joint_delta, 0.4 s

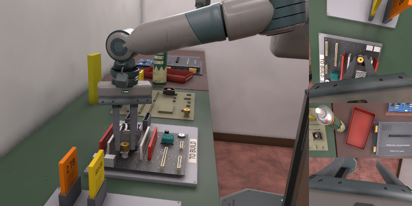R joints 102 59 -86 125 -76 98 -113, 475 -296 270, 0 0 -100, 0 -100 0, 128. L joints 88 78 -104 76 -86 74 -66, 518 693 54, 0 -1 -100, 90 43 -1, 27. Torso joints 790. Base. Camera 265 1342 411, 25 -91 -33, -96 -27 3

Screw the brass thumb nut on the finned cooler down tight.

L490501512499500501786500 B500500500
